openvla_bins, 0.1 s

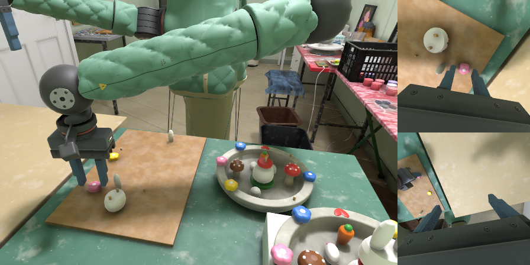R -451 -196 537, -1 86 51, -97 -14 21, 110. L -234 103 543, -1 86 51, -100 -1 0, 38. Camera 406, 1 -86 -51

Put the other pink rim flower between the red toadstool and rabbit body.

128 128 128 128 128 128 255 128 131 129 128 128 128 87
